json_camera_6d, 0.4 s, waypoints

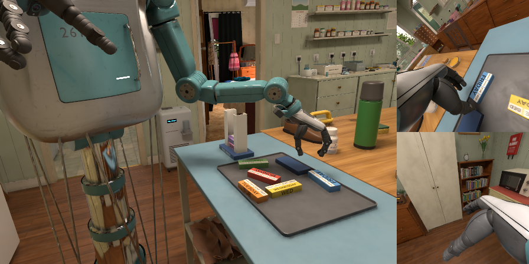R -141 -94 276, 69 72 -5, -38 30 -88, 96, tips 15 -12 123, 21 106 124, 4 106 125. L 350 62 784, 8 95 29, -98 1 21, 43, tips 14 -18 124, 21 -76 126, 4 -76 125. Base. Camera 416, -7 -95 -30
{"right": {"position": [-0.141, -0.094, 0.276], "rotation": [0.614, -0.626, -0.482, -0.376, 0.305, -0.875], "gripper": 0.096, "thumb": [0.015, -0.012, 0.123], "index": [0.021, 0.106, 0.124], "middle": [0.004, 0.106, 0.125]}, "left": {"position": [0.350, 0.062, 0.784], "rotation": [-0.194, 0.297, -0.935, -0.978, 0.014, 0.208], "gripper": 0.043, "thumb": [0.014, -0.018, 0.124], "index": [0.021, -0.076, 0.126], "middle": [0.004, -0.076, 0.125]}, "base": [0.000, 0.000, 0.000]}

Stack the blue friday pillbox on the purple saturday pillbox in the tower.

{"right": {"position": [-0.140, -0.094, 0.276], "rotation": [0.614, -0.626, -0.482, -0.376, 0.305, -0.875], "gripper": 0.096, "thumb": [0.015, -0.012, 0.123], "index": [0.021, 0.106, 0.124], "middle": [0.004, 0.106, 0.125]}, "left": {"position": [0.381, 0.110, 0.754], "rotation": [0.207, 0.285, -0.936, -0.974, 0.151, -0.169], "gripper": 0.043, "thumb": [0.015, -0.018, 0.124], "index": [0.021, -0.076, 0.126], "middle": [0.004, -0.076, 0.125]}, "base": [0.000, 0.000, 0.000]}
